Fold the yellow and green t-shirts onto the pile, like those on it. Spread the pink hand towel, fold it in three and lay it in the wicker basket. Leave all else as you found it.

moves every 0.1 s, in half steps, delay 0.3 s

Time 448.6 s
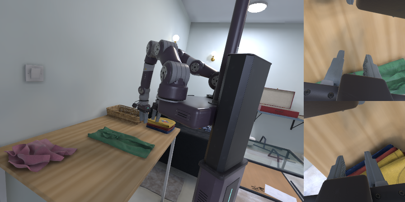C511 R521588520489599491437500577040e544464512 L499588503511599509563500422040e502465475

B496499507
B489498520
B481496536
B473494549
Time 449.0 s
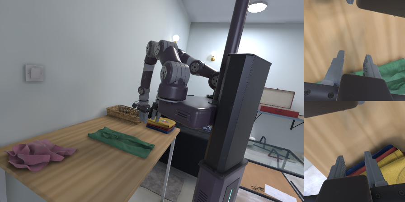C511 R520588520489599491436500577040e544464511 L499588502511599509564500423040e502465475

B467493561
B463492569
B461490574
B460490576
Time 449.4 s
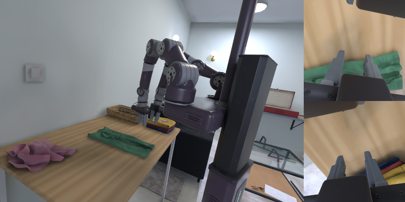C511 R517588505491599490427500568040e541464500 L498588485510599510573500432040e505465458

B460490575
B463491570
B467492562
B473494551
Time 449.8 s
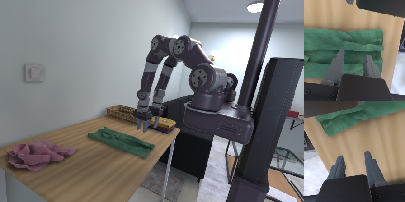C511 R515588484493599488415500553040e540464486 L500588460508599512585500447040e511465439

B480496538
B488497523
hold
hold
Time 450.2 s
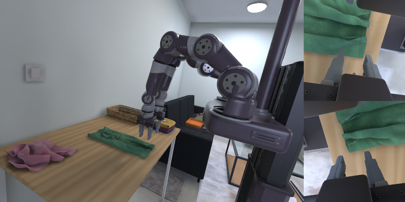C511 R518588463495599487407500537040e541465468 L507588437505599513593500463040e523465416

hold
L502498498
hold
hold
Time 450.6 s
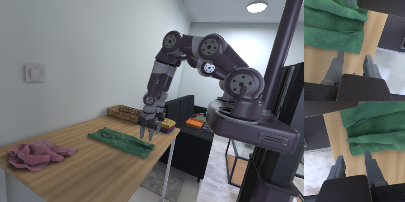C511 R517588462495599487406500535040e542465466 L507588436505599513593500464040e524465414

hold
hold
R502522502 L502522500
R502542502 L502542500
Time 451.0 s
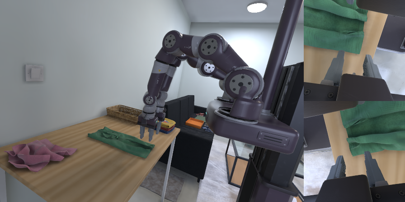C511 R518588462495599487406500535040e542464466 L508588436505599513593500464040e524465414

R500554502 L502554502
R498554502500502502500 L502552502
R500554502 L502552502500502502500
R502550502 L502550500
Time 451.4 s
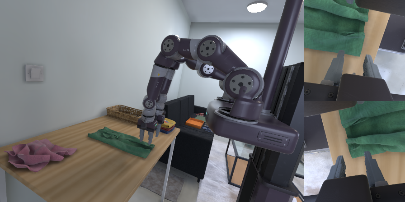C511 R518595463496599487406501535040e539471467 L508595436505599513593500464040e522472415

R500544502 L502544500
R500538502 L502538500
R502534500 L502536500
R502532498 L500532500
